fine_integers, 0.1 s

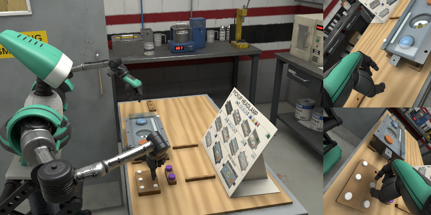R 461 -264 58, 1 1 -100, 4 100 1, 12, tips 15 28 124, 15 66 125, 6 44 75, -10 40 66, -22 39 59. L 449 318 136, 1 0 -100, -87 49 -1, 22, tips 15 -21 124, 15 -73 125, 6 -43 74, -10 -40 66, -21 -39 59. Base. Camera 348 -1269 773, 14 91 -40, 99 -17 -3
46108,-26416,5783,652,31275,145,1234,1501,2752,12407,1519,6578,12507,633,4393,7456,-992,4046,6568,-2162,3891,5919,44945,31803,13637,-15813,27078,-114,2178,1496,-2113,12385,1545,-7266,12490,574,-4315,7378,-971,-3993,6562,-2116,-3897,5944,0,0,0

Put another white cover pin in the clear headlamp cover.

46120,-26415,4837,656,31263,132,1255,1515,2775,12488,1489,6643,12507,627,4391,7448,-997,4039,6489,-2140,3885,5921,44939,31793,13638,-15810,27077,-113,2202,1508,-2079,12391,1531,-7282,12491,568,-4318,7391,-981,-4004,6552,-2091,-3899,5950,13,1,-2
